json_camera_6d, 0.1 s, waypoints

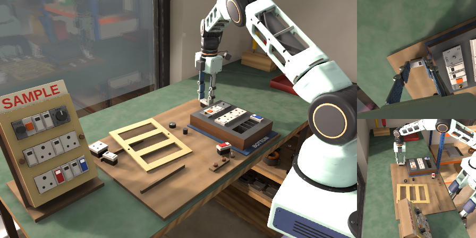R 112 -87 1284, -2 87 49, 60 40 -69, 43. Base. Camera 611, 2 -87 -49
{"arm": {"position": [0.112, -0.087, 1.284], "rotation": [0.803, -0.278, 0.527, 0.595, 0.405, -0.694], "gripper": 0.043}, "base": [0.000, 0.000, 0.000]}

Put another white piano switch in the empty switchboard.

{"arm": {"position": [0.113, -0.124, 1.264], "rotation": [0.800, -0.277, 0.532, 0.600, 0.398, -0.694], "gripper": 0.036}, "base": [0.000, 0.000, 0.000]}
